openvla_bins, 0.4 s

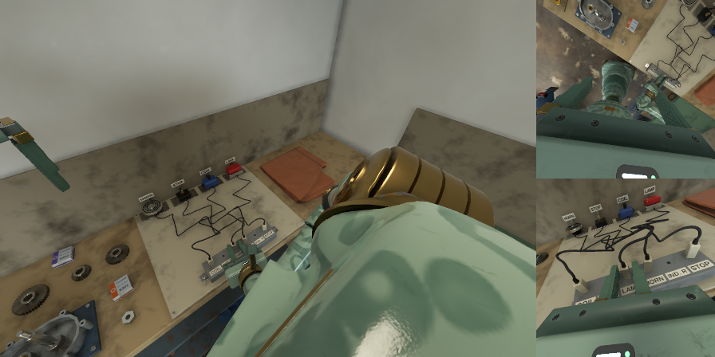R -103 212 643, -45 -31 84, 88 -33 35, 23. L -307 38 232, 0 73 68, 54 -58 61, 110. Base. Camera 649, 0 -73 -69

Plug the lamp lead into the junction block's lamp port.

135 121 104 128 128 128 53 128 128 128 128 128 128 255 128 128 128
